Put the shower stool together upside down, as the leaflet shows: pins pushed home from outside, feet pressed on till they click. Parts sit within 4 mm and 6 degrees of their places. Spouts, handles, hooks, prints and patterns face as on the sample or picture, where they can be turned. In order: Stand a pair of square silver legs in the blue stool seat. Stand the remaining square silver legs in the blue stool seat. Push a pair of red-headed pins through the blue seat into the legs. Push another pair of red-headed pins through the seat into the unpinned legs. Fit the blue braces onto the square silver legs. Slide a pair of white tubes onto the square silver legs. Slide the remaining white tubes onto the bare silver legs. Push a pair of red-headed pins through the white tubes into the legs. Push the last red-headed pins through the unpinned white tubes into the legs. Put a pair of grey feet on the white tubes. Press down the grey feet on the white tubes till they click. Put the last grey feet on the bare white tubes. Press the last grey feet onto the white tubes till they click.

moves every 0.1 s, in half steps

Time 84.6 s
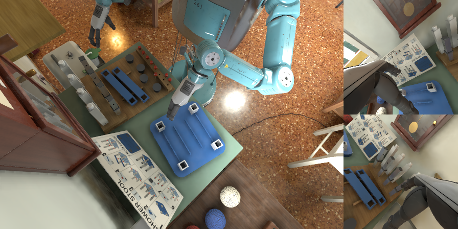C571 R438678400500600500445500417096t515488623i521606624m504606625e452671479 L517661314500600500555500583096t515512623i521394624m504394625e598640328

Lm500501500
R500502496500498500500m500499500 L497502499500504500500i500501500
R501504490499492503500 L495504499500510500500
R501508483500486507500t500503501i500498501 L491510496499518498500t500496501i500503501m500502500
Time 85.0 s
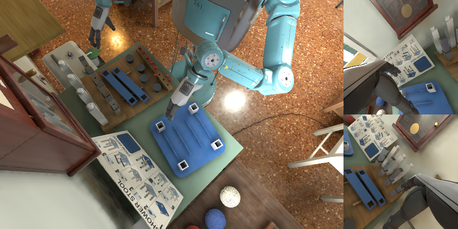C571 R438679398499600500448499415096t515488623i521606624m504606625e452671479 L516662313500600500559500580096t515512623i521396624m504395625e599640329

R502512476499482510500t500513503i500492502m500496500 L486512496497526499500t500489503i500506502m500505500
R503516470499478510500t500501500i500498500m500499500 L484516496497532499500t500498501i500503501m500503500
R504516467497474511500t500513502i500492502m500493500 L481520495497536499500t500499500m500501500
R506516466498474513500t500498499i500500499m500497500 L481522495495536499500m500501500
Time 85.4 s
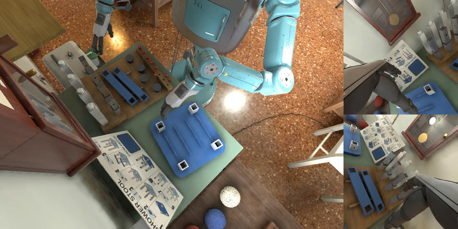C571 R438682392491600498463495407087t515498625i521599626m504601625e452672478 L512666312501600498577501564094t515508624i521399626m504398625e599642329

R506518466498474513500t500505501i500496501m500498500 L479522496493536500500t500491502i500505501m500503500
R508518467496472514500t500512501i500491501m500496500 L479524496494538501500t500498500i500502500
R507518468496472514500t500502500i500499500m500498500 L479526496494538501500t500494501i500504501m500503500
R507518468496472514500t500509501i500494501m500495501 L479526496491536501500t500486501i500510501m500506500
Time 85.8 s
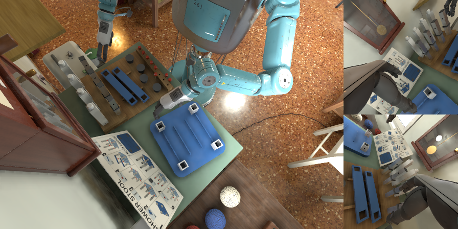C571 R439686385482598494483491402077t515504626i521594627m504598625e452672476 L508671311500600492591504541084t515501626i521403626m504402625e600644329

R508518467498472513500t500493498i500504498m500498500 L478526499491536501500t500500499i500502499m500504500
R509518469498472513500t500498500i500501500 L479528501489536502500t500502498m500504500
R508518470496472514500t500509500i500495501m500496500 L481528500490536503500t500506498i500496499m500501500
R509518472495474512500t500498499i500499500m500498500 L481528500490534503500t500492501i500505501m500506500
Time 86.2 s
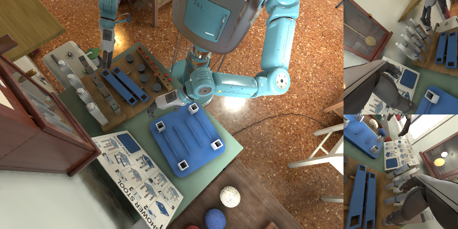C571 R440689378474596488504488401071t515507626i521591627m504594626e452672474 L503676311495599486598507516079t515500624i521405626m504406625e599646330

R507516473497476511500t500498499i500500499m500497500 L482526501489530504500t500498500i500503500m500503500
R506512478498482508500 L485522502490524503500t500494500i500503500
R503508485497486506500t500499499i500499499 L489516502494518501500t501484499i500509500m500504500
R502506492498492504500t500508500i500497500m500497499 L496508500496510500500t500501500i500499500m500501500
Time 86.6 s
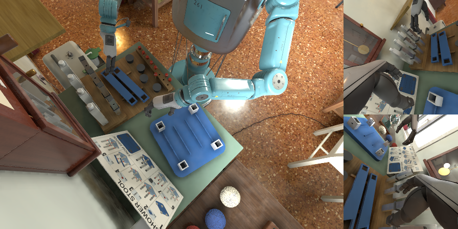C571 R441692374470594482517487402074t515503625i521592625m504592625e452672473 L500680311491598481600509499060t516487625i521413626m504411625e598648331

Rt500500499i500499500m500499500 L498504501t500507499i500498499m500499500
Rt500498500
R500500500
Lt500502500
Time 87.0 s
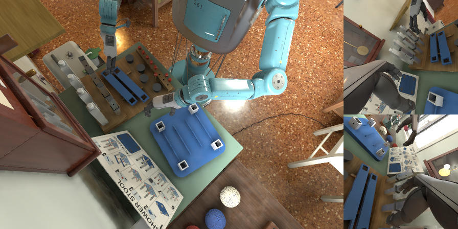C571 R441692373470594482518487402074t515502624i521591626m504591625e452672473 L500681311491598480600509499073t515498624i521409625m504409625e598648331

B500499498
B502496487
B504492470
B506488457
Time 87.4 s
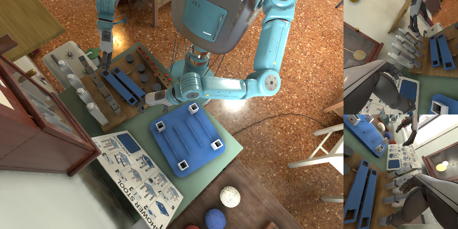C571 R435692381469594484512487402074t515502624i521591626m504591625e452673478 L490681315490598481599509493074t515498624i521409625m504409625e591648330

B507486454
B506488462
B503494479
R503498498501500502500
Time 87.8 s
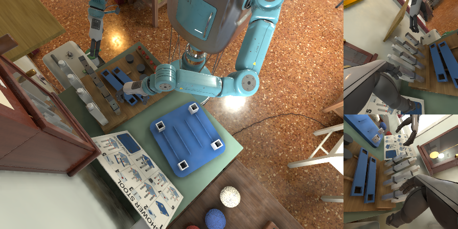C571 R424692395468594487502487401074t515502624i521591626m504591625e450672491 L473681324488598482598509484074t515498624i521409625m504409625e573648329

hold
hold
hold
hold
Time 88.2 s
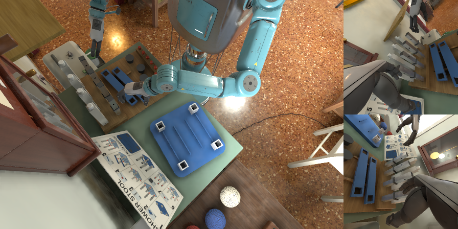C571 R425692394468594487503487401074t515502624i521591626m504591625e450672490 L474681324488598482598509484074t515498624i521409625m504409625e573648329

hold
R502502493500496503500t500501500 L498504501498506501500t500499500
R503508487499492506500t500504500i500498500m500498500 L495510504497512503500t500497500i500502500m500502500
R506512482499488508500t501517500i500490500m500494499 L489518506494518505500t500493500i500505500
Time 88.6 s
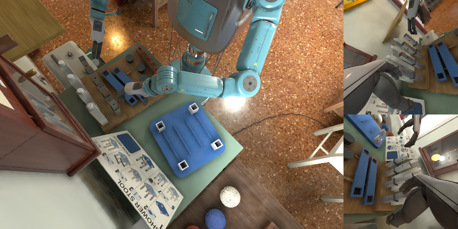C571 R425693392466593486507487401071t515504625i521590626m504590625e450673490 L473682324486597481597510478071t515496624i521410625m504410625e573648329

R508514475499484511500t500504500i500496500m500496500 L489524509491524505500t500498500i500503500m500502500
R512518470500480513500t500507500i500495500m500496500 L486530511488530507500t500494500i500505500m500502500
R513520466499478514500t500496500i500500499 L486532514486532509500t500486499i500510500m500506499
R515522465497476515500 L486534514484530508500t500498500i500502500m500504500
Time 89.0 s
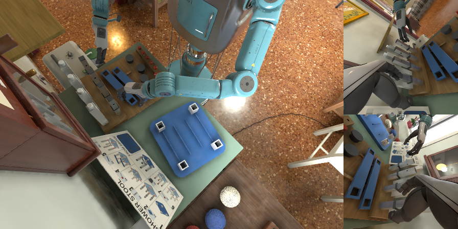C571 R428696386459589480522488403059t515511625i521584625m504585625e451674487 L470688326476594476590512457054t515486624i521419625m504414625e573651330

R518522465498478517500t500499500i500499500m500498500 L485536517482530510500t500492500i500506500m500504500
R518524465498478517500t500505500i500496501 L483536517482530510500t500504500i500498500
R517524463498478517500t500501500i500497501m500498500 L483538517480528511500t500501500i500501500m500502500
R515524462500478518500t500504500i500496500m500498500 L481538515478526511500m500503500
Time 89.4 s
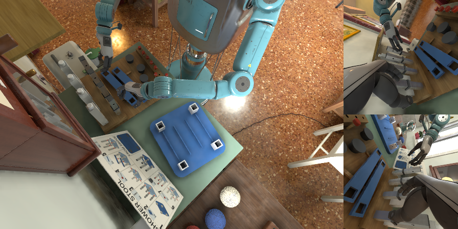C571 R431701378452583472539491408055t515512625i521581626m504583625e451675483 L466696330464588470578511438054t515487624i521419625m504417625e571655333

R514522460498480520500t501515498i500490499m500494499 L480540516476524512500t500498500i500503500
R512522461498480520500t500503500i500498500m500496500 L477540513476524512500t500496500m500501500
R512522461497480518500t500508499i500493499m500495500 L476538512475522513500t501486498i500509499m500504499
R508520462497482518500t499496500i500502500 L475536510477518513500t500498500i500502500m500504500
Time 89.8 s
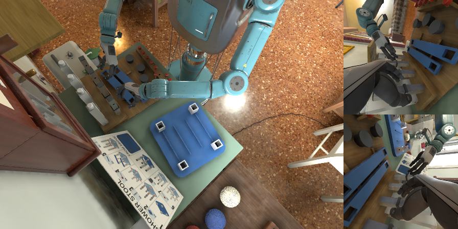C571 R433706369446576463553496415041t516520624i521574625m504578625e452676477 L460703332451578462566505425041t516479624i521425625m504421625e569659336

R505518468498486517500t499498500i500501500 L476532509479514512500t500491499i500506500m500504500
R503512475499490511500 L482524507484512508500t499504501i500498501
R502508483499492508500 L487516503487508506500
R501504492 L493508501
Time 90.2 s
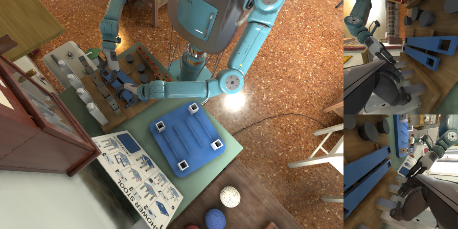C571 R434708364443571458559500419044t515518624i521577625m504577625e452676473 L457708333444571458560500420042t515481624i521424626m504423625e567662339

R500502497
hold
hold
hold
R491510495 L489510493
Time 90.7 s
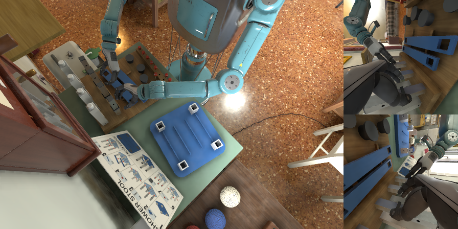C571 R433708364443571458559500419044t515518624i521577625m504577625e453676473 L456708333444571457560500420044t515482624i521424626m504423625e567662339

R480520488 L480520485
R473528483 L473528483
R472532482 L474530480
R476530483 L476528483
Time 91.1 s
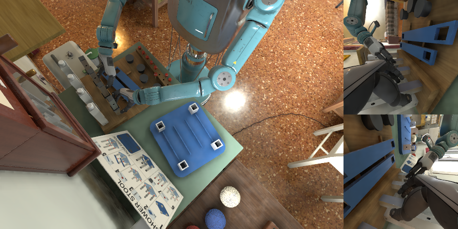C571 R428714360443571458559500419044t515518624i521577625m504577625e452675469 L451714329444571458560500420044t515482624i521424626m504423625e560663343

R481522487 L481524487
R489512493 L489514493
hold
hold
Rt500502500i500497500m500498500 Lt500497500i500504500m500502501
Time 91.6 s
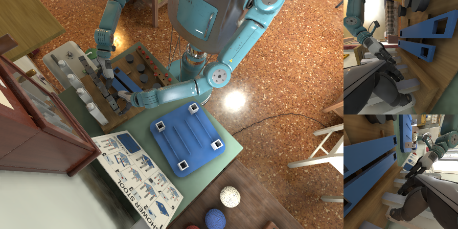C571 R426716359443571458559500419044t515518624i521577625m504577625e452675467 L449716328444571458560500420044t515482624i521424626m504423625e555663347

Rt500508500i500492500m500492500 Lt500491500i500509500m500508501
Rt500512500i500488500m500488500 Lt500488500i500513500m500512500
Rt500511500i500488500m500488500 Lt500488500i500512500m500513500
Rt500504500i500498500m500496500 Lt500496500i500507500m500506500
